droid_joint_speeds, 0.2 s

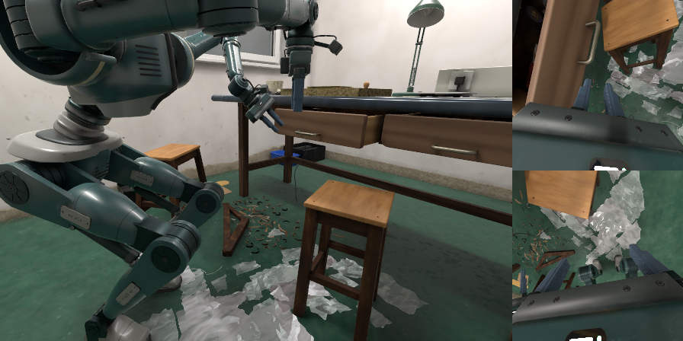R joints 94 10 -81 79 -88 101 -111, 480 5 739, 0 0 -100, 0 -100 0, 110. L joints -40 131 9 139 19 -50 63, 432 287 649, 72 5 -69, -55 -56 -61, 24. Torso joints 94. Camera 439 -648 768, -9 95 -31, 100 10 1

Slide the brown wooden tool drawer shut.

[-0.01, 0.00, 0.00, 0.00, 0.00, 0.00, 0.00, 0.00, 0.32, -0.06, -0.40, -0.16, -0.13, 0.10, -0.21, 0.78, 0.003]
